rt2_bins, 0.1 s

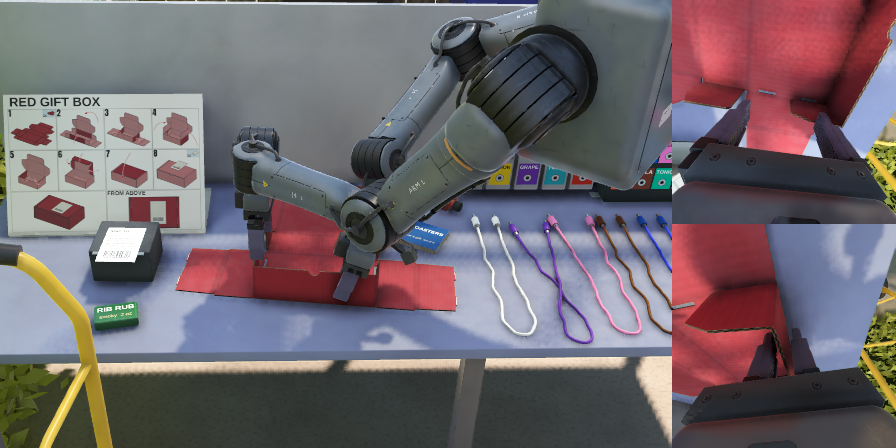R 384 121 38, 26 16 -95, -51 86 0, 24. L 574 141 82, -1 2 -100, -54 84 2, 90. Base. Camera -311 1116 997, 49 -68 -56, -80 -60 2

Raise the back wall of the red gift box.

0 128 128 128 128 128 128 190 128 128 128 128 128 128 12 128 128 128
